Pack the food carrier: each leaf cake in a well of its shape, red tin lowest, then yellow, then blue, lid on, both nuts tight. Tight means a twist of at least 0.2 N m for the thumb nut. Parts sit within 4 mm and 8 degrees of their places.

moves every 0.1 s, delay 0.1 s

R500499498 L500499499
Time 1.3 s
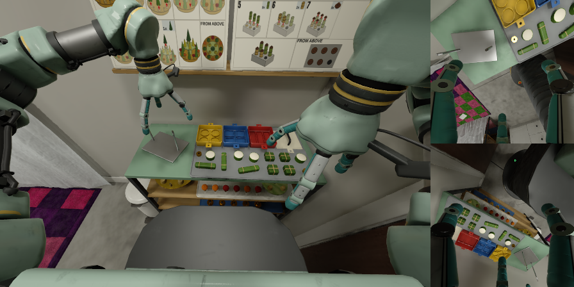C548 R545561289500600500400500501142t500418647i571541647m429541647e606530306 L460574347500600500600500499142t500582647i571459647m429459647e402528309 E501548

R500496499 L500496499
R500489499e501491499 L500489499e502491501
R500480499e501482499 L500479498e502482501
R500472498e501474499 L500471498e502474501
R499469498e501471499 L500469498e502472501
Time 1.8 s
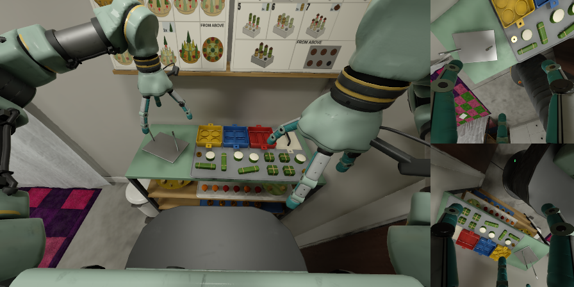C549 R546560289500600500400500501142t500418647i571541647m429541647e606530306 L460573347500600500600500499142t500582647i571459647m429459647e402527308 E501548

R499471498e501472499 L500471499e502473501
R500476498e501477500 L500476499e501477502
R500485499e502486501 L500485499e501485502
hold
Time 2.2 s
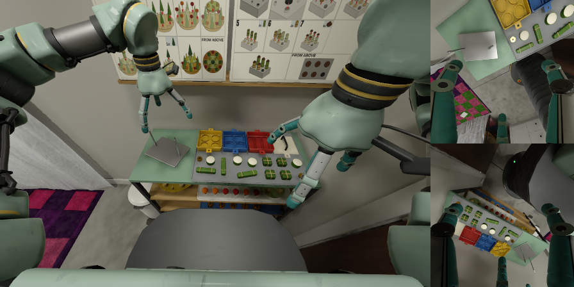C548 R545560289500600500400500501142t500418647i571541647m429541647e606529306 L460573347500600500600500499142t500582647i571459647m429459647e403527309 E501548

R500499499
hold
hold
hold
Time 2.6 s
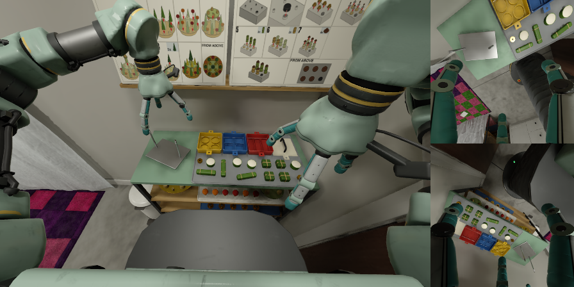C548 R545561289500600500400500501142t500418647i571541647m429541647e606531306 L460574347500600500600500499142t500582647i571459647m429459647e402528309 E501548

L494498493500499500500
L485499486500498500500
L472499475500495500500
L462498465500493500500
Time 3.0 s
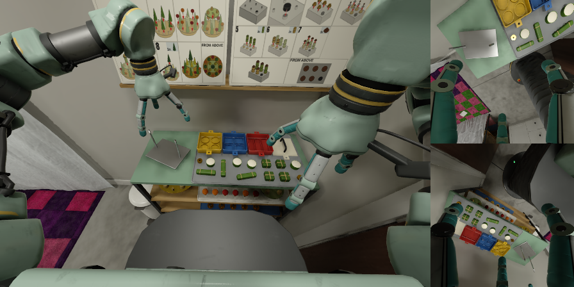C549 R545561289500600500400500501142t500418647i571541647m429541647e606531306 L457574344500600500600500500142t500582647i571459647m429459647e400528307 E501548

L456498457500492500500
L456498453500492500500
L458499452500492500500
L462499453500492500500
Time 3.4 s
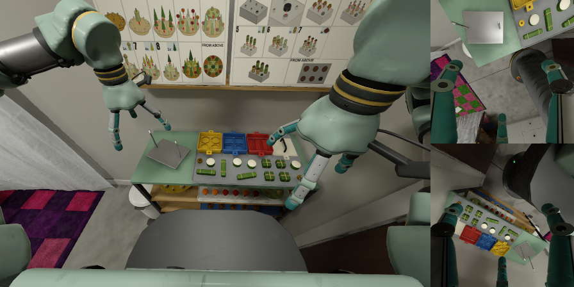C548 R546561289500600500400500501142t500418647i571541647m429541647e607531307 L443574330500600500600500510142t500582647i571459647m429459647e386530296 E501548

L470499460499493500500
L479499470499495500500
L489499482
hold
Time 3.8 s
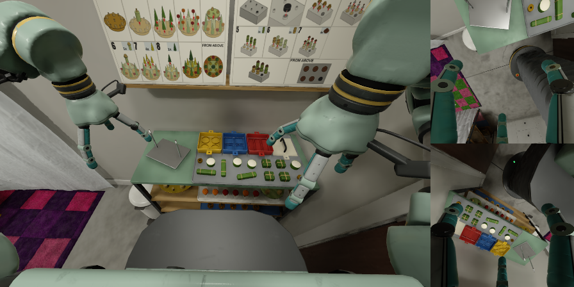C548 R546561289500600500400500501142t500418647i571541647m429541647e607531307 L433574317501600500598499517142t500582647i571459647m429459647e375532283 E501548

hold
L501498499
hold
hold
hold
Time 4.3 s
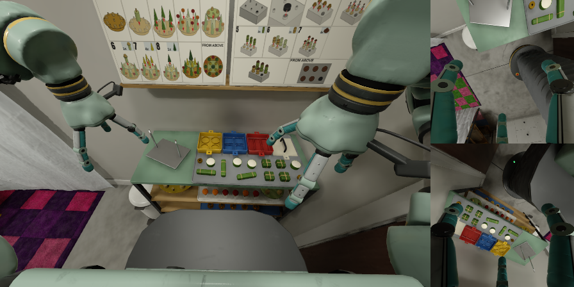C548 R546561289500600500400500501142t500418647i571541647m429541647e607531307 L432574316500600500598500518142t500582647i571459647m429459647e373533282 E501548

L501498498
L501497498
hold
hold
hold
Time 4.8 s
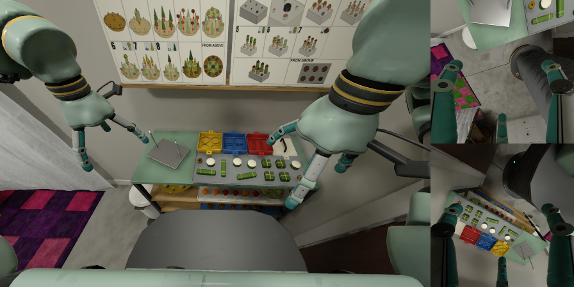C548 R546561289500600500400500501142t500418647i571541647m429541647e607531307 L432574316500600500598500518142t500582647i571459647m429459647e373532282 E501548

hold
B501503507
B502508520
B504515535
B506521549
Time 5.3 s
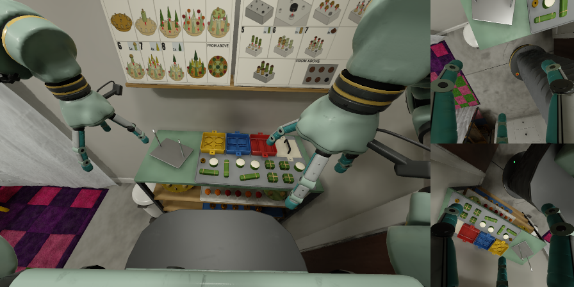C548 R545561289499600500400499501142t500418647i571541647m429541647e607531305 L432573316500600500598500518142t500582647i571459647m429459647e373532283 E501548

B507526560
B507530568
B507532573
B507532574
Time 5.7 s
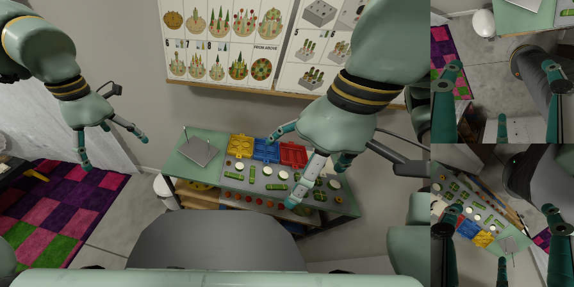C549 R545561289500600500400500501142t500418647i571541647m429541647e610531303 L432574316500600500598500518142t500582647i571459647m429459647e376532284 E501548

B507530571
B507527565
B506524556
B505519544
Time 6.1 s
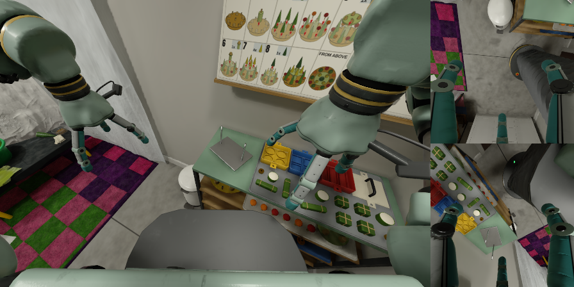C548 R546561289500600500400500501142t500418647i571541647m429541647e610531304 L432574316501600500598499518142t500582647i571459647m429459647e377532284 E501548

B503513530
B502506515
hold
hold
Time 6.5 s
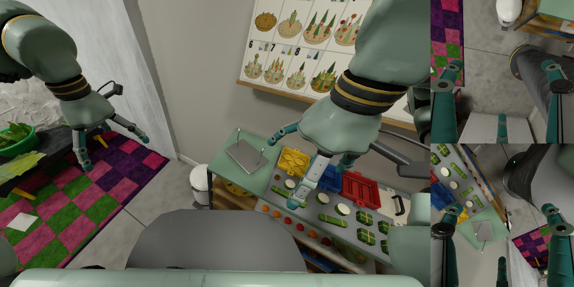C548 R546561289500600500400500501142t500418647i571541647m429541647e609531306 L433574316501600500598499518142t500582647i571459647m429459647e375532282 E501548

hold
hold
hold
hold
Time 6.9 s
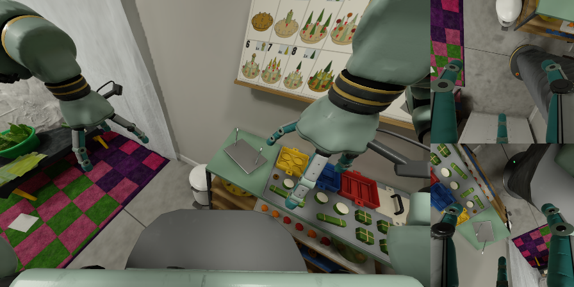C548 R545561289499600500400499501142t500418647i571541647m429541647e606531307 L432574316500600500598500518142t500582647i571459647m429459647e373532282 E501548

hold
hold
hold
E495500
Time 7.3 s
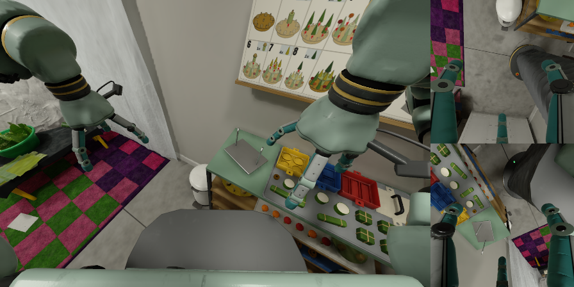C548 R546561289500600500400500501142t500418647i571541647m429541647e607531307 L432574316500600500598500518142t500582647i571459647m429459647e373532282 E501548

E474500
E441500
E408501
E386501
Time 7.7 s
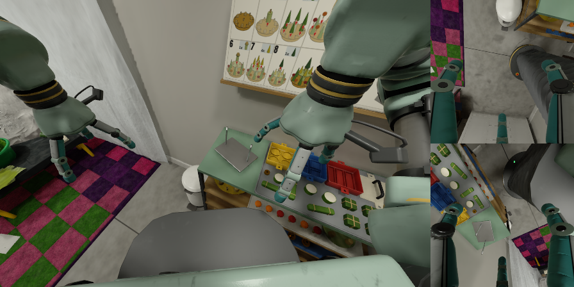C548 R537561294500600500401500488142t500418647i571541647m429541647e595531320 L421574306500600500595500531142t500582647i571459647m429459647e367532263 E493548

E382501
E397500
E429500
hold
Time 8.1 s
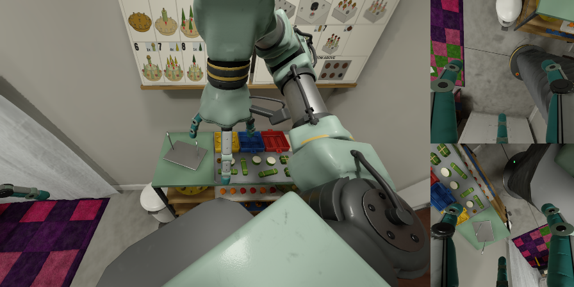C549 R504561303500600500417500444142t500418647i571541647m429541647e544531352 L395574260500600500571500571142t500582647i571459647m429459647e367532198 E466548

hold
hold
hold
hold
hold
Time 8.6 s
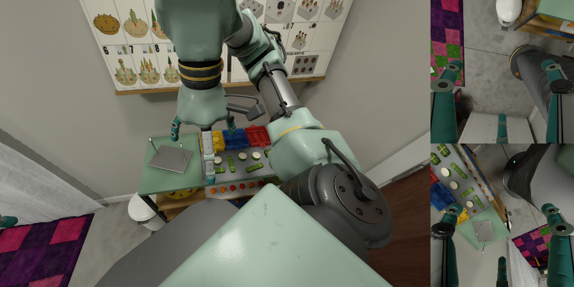C549 R497561302500600500422500437142t500418647i571541647m429541647e533531355 L393574250500600500564500577142t500582647i571459647m429459647e370532186 E461548

R497505506500497500500t500502500i499499500m501499500
R492512513500494500500t500510500i492495500m508495500
R484523525500490500500t500512500i490494500m510494500
R478531535500487500500t500511500i491495500m509495500
R473537541500484500500t500507499i491495499m509495499
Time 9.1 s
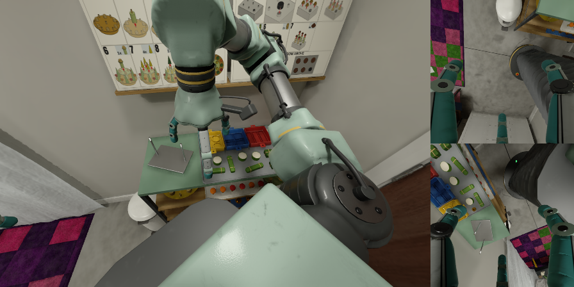C549 R494565307500600500426500432131t500427647i564537647m436537647e535533356 L393574250500600500564500577142t500582647i571459647m429459647e370532186 E461548

R472539544501483501500t500506500i491495500m509495500
R471539544501482501500t500505500i491495500m509495500
R471539544501482501500t500506500i496498500m504498500
R471539544501482501500t500507500i496498500m504498500
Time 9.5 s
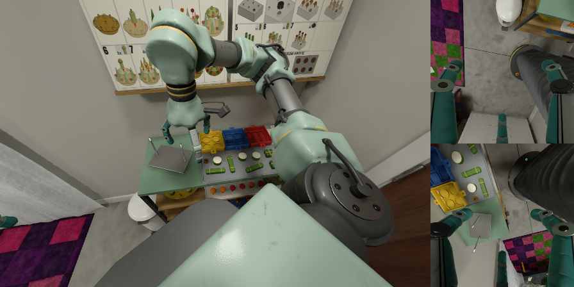C549 R486576319500600499439500421111t500435647i555531647m445531647e541540357 L393574250500600500564500577142t500582647i571459647m429459647e370532186 E461548

R471540544501483501500t500499500i496498500m504498500
R471539544501483501500t500508501i483490499m517490499
R471539544501483500500t500502500i499499500m501499500
R472537542501483500500t500504500i498499500m502499500
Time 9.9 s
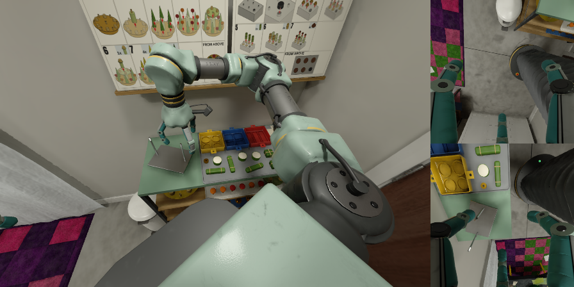C549 R474592337500600499459499409096t500440647i547527647m453527647e540545358 L393574250500600500564500577142t500582647i571459647m429459647e370532186 E461548

R474535539501484501500i508504500m492504500
R478529533501487501500
R482523526501489501500
R487516518501492501500
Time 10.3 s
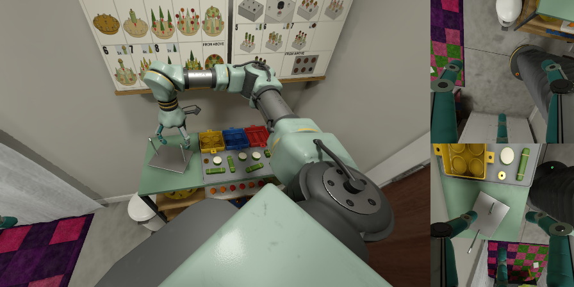C549 R465605351501600499477500403095t500443647i548527647m452527647e535550358 L393574250500600500564500577142t500582647i571459647m429459647e370532186 E461548

R492510512500495501500
R497505506
hold
hold
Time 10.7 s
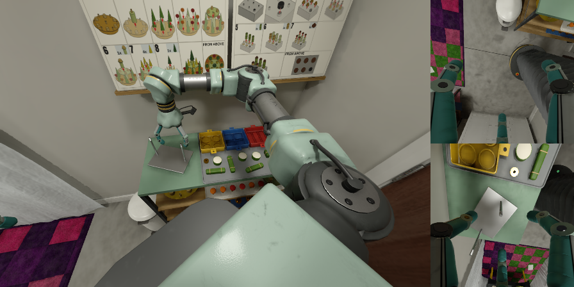C549 R461610356500600499485500401097t500443647i549528647m451528647e531552357 L393574250500600500564500577142t500582647i571459647m429459647e370532186 E461548

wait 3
R501498499
R501497499
hold
hold
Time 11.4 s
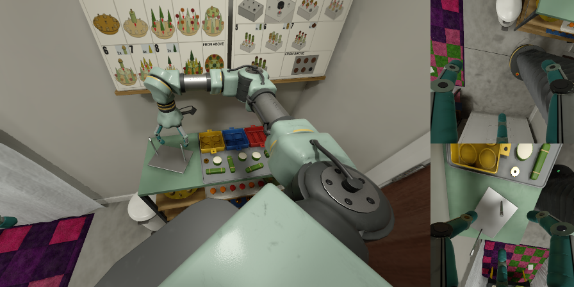C549 R461610356500600500485500401097t500443647i549528647m451528647e532552357 L393574250500600500564500577142t500582647i571459647m429459647e370532186 E461548

hold
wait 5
R510501502501498500500
R520503505502497500500
R537507511504494500500
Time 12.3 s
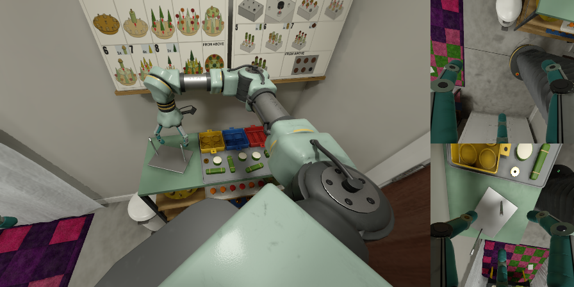C549 R461610356500600500485500401097t500443647i549528647m451528647e532552357 L393574250500600500564500577142t500582647i571459647m429459647e370532186 E461548

R549510515505492501500
R559512518505491501500
R562512519505491501500
R562512519506491500500
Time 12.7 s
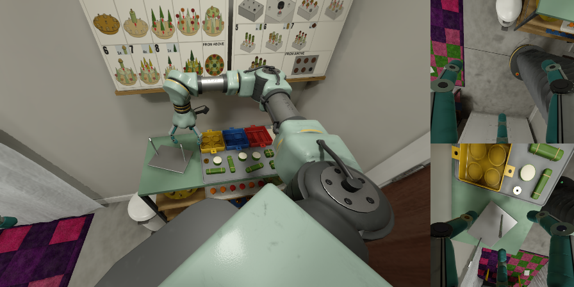C549 R476613361499600505494505400097t500443647i549528647m451528647e547553358 L393574250500600500564500577142t500582647i571459647m429459647e370532186 E461548

R561513519506490500500
R561513519506490499500
R561513519506490499500
R561512519506491499500
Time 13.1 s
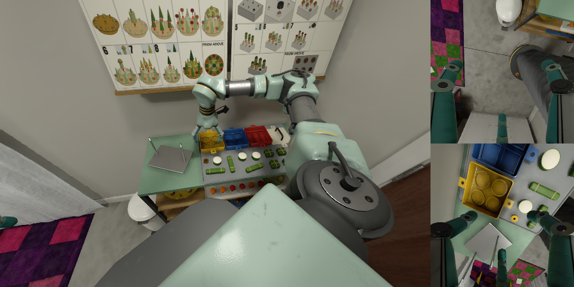C549 R497618368498599512505512401097t500443647i549528647m451528647e568554354 L393574250500600500564500577142t500582647i571459647m429459647e370532186 E461548

R561513519506491499500
R561513519506491499500
R561513519506490499500
R561512519506490499500
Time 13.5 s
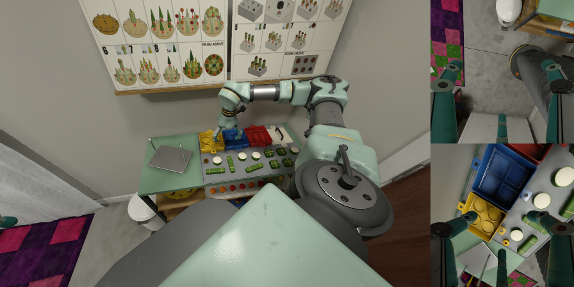C549 R518623376497598519517519403097t500443647i549528647m451528647e587555346 L393574250500600500564500577142t500582647i571459647m429459647e370532186 E461548

R561512519507491499500
R561512519507491499500
R560512519507491499500
R557511518506491498500
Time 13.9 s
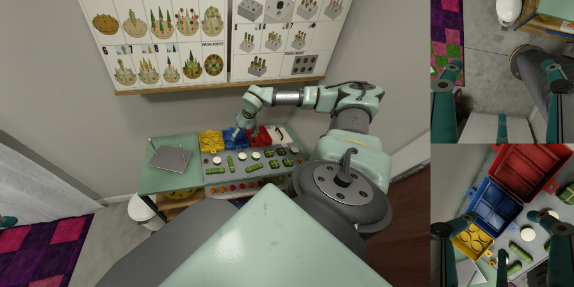C549 R539627383495597526528526407097t500443647i549528647m451528647e602555335 L393573250500600500564500577142t500582647i571459647m429459647e369532186 E461548

R553511516506492498500
R545509513505493498500
R537507511504495499500
R526504507503496499500
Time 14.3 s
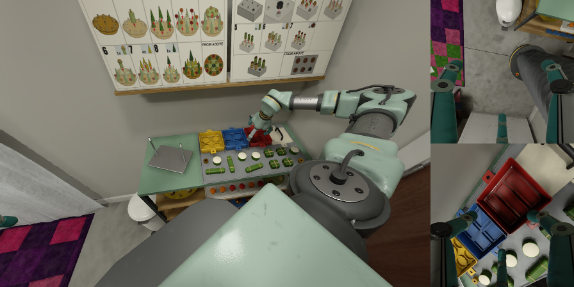C549 R557632390495595532538531413097t500443647i549528647m451528647e611553327 L392573250500600500564500577142t500582647i571459647m429459647e369532186 E461548

R517502505
hold
hold
hold
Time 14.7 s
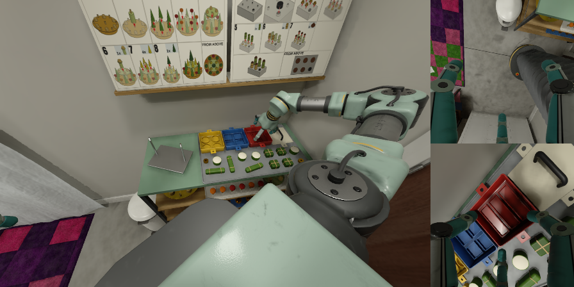C549 R565633392494594534541533415097t500443647i549528647m451528647e613552324 L392574250500600500564500577142t500582647i571459647m429459647e369532186 E461548

hold
hold
hold
R499498498
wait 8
R499502502498500500500
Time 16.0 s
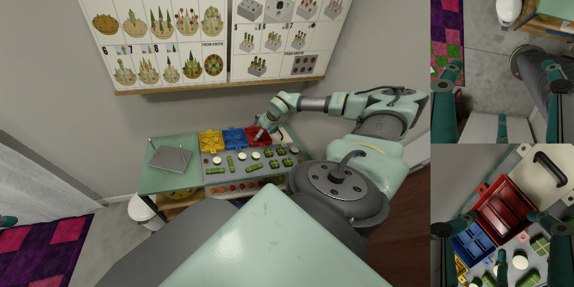C549 R565633392494594534541533415097t500443647i549528647m451528647e613552324 L392574250500600500564500577142t500582647i571459647m429459647e369532186 E461548

R498508505495500499500
R497517511490500498500
R496524514486501497500
R497526513484501497500
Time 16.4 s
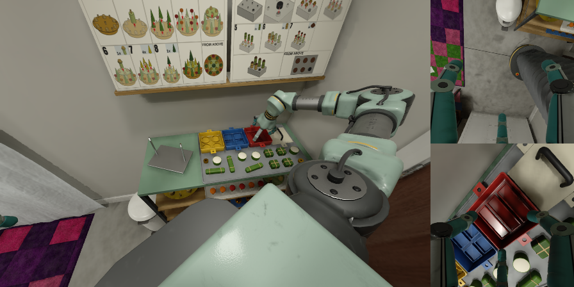C549 R564638395496596526541526413097t500443647i549528647m451528647e610553328 L392573250500600500564500577142t500582647i571459647m429459647e369532186 E461548

R498524509483501497500
R499518504486500498500
R499512501490500499500t500496500i503502500m497502500e478506518
R500506499495500499500t500488500i510507500m490507500
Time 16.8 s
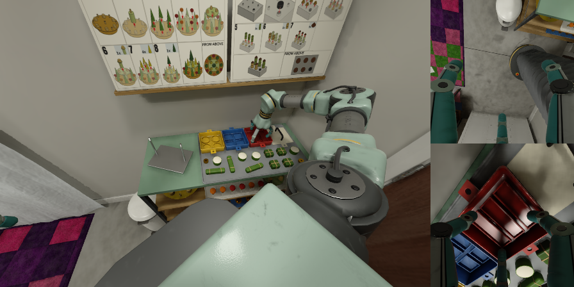C549 R563646397499600508541508409097t500443647i549528647m451528647e600558337 L393574250500600500564500577142t500582647i571459647m429459647e369532186 E461548

Rt500483500i515509500m485509500
R500500499
Rt500489499i513507499m488506499
R500501499t500486497i514508497m486508497
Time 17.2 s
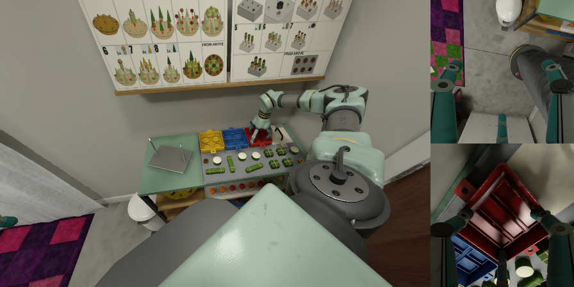C549 R563647398499600505541505409111t500436649i555532649m445532649e597559340 L393574250500600500564500577142t500582647i571459647m429459647e369532186 E461548

Rt500484496i516509496m485508496
Rt500482495i517510494m483509495
Rt500480494i519511493m481510494
Rt500477493i521512492m479511493
Rt500476493i522513491m477512492
Ri524514490m476513491
R501500499501500500500t500476493i525515490m474514490
R501496498505500500500t500475492i527516488m473515488
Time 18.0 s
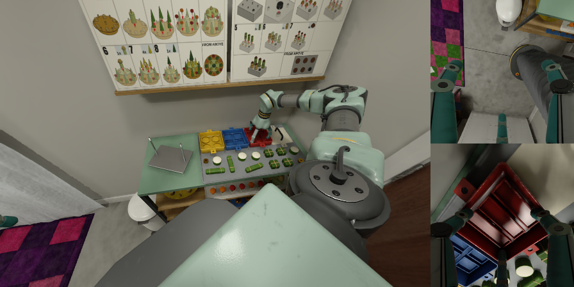C549 R563647398499600504541504409112t500435648i556532649m445532650e597559340 L392574250500600500564500577142t500582647i571459647m429459647e369532186 E461548

R501487496509500501500t500474492i529517487m471516487
R502471490514500502500i530518486m470517486
R500457484515501503500t500474492i532518485m468519485
R492450479513505503500i533517484m466520484
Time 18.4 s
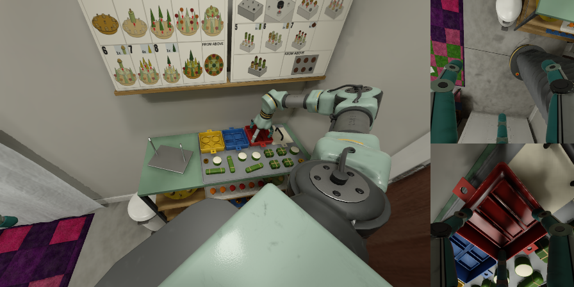C549 R564642395498599515541514410113t500435648i556534649m445531650e602557335 L393574250500600500564500577142t500582647i571459647m429459647e369532186 E461548

R481454478509510504500t500473491i535518483m464521482
R466465482503515504500i536518482m462521481
R456477486499520504500i537518481m461522479
R448484489496522504500t500472491i539519480m460522478
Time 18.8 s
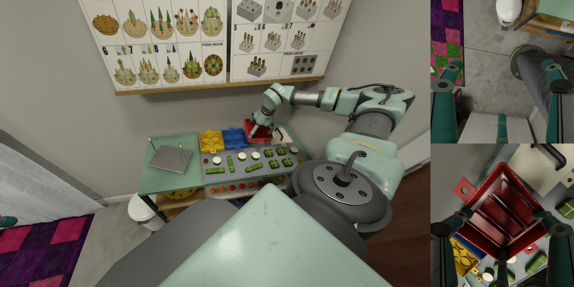C549 R556628390496597525529525407114t500435647i556535649m445532650e609553329 L392573250500600500564500577142t500582647i571459647m429459647e369532187 E461548

R448485489496523504500i540519478m458523476
R448485488496523505500t500471491i541519477m457523475
R448485487496524504500i542520476
R448485486496524504500t500470490i543519475
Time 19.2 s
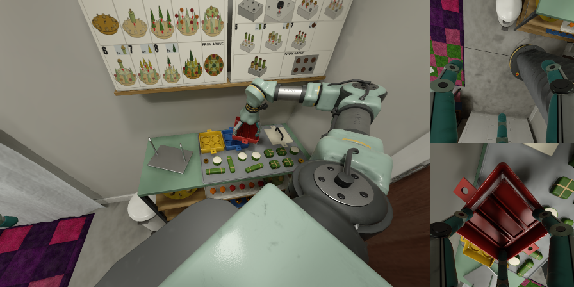C549 R538624386497598521500521402114t500436648i556535649m445533650e601554336 L393574250500600500564500577142t500582647i571459647m429459647e369532186 E461548

R448485487496524503500m456523474e460498528
R448485488497524503500i544519475m455523474
R448485489497524503500t500469490
R448485488497524503500i544519475
